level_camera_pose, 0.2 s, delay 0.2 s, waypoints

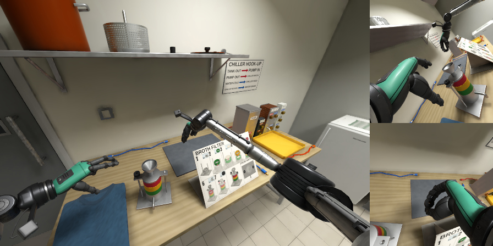R -2 389 560, -35 94 4, 8 -1 100, 22, tips 15 27 124, 24 64 125, 7 64 125, -10 43 56, -22 42 51. L -302 399 323, 41 74 53, -46 67 -58, 96, tips 15 12 123, 24 -105 124, 6 -106 125, -10 -40 66, -21 -39 60. Base. Camera 684, 0 46 89, 100 0 0
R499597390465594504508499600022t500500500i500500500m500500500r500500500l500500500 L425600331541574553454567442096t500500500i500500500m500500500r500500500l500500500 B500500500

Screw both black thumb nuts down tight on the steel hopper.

R498598388466594504509499600007t502515496i498490497m500495498 L425600331540575553457566439096i500503501m500501500 B500500499
